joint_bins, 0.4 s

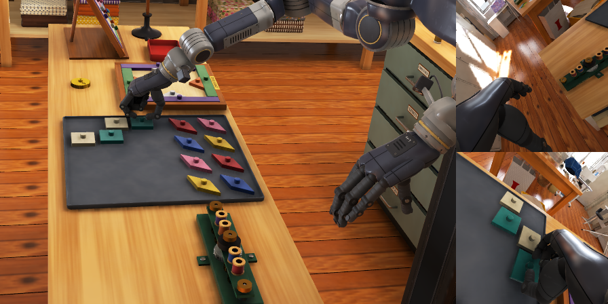R joints 64 85 -111 76 64 -33 39, 589 -413 18, 6 -1 -100, 99 -16 6, 10, tips 18 29 106, 17 65 108, 6 43 74, -10 40 66, -21 39 60. L joints -94 -67 142 126 79 -112 21, 335 347 251, 0 0 -100, -100 0 0, 96, tips 15 12 123, 21 -106 124, 4 -106 125, -13 -107 122, -28 -104 102. Torso joints 549. Base. Camera 812 1149 827, -25 -84 -49, -97 23 10

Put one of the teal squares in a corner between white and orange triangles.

127 124 127 126 125 130 129 24 128 130 128 128 126 128 128 128 128 128 128 128 128 128 128 128 128 128 128 128 128 128 255 128 128 128 128 128 128 128 128 128 128 128 128 128 128 128 128 128 128 128
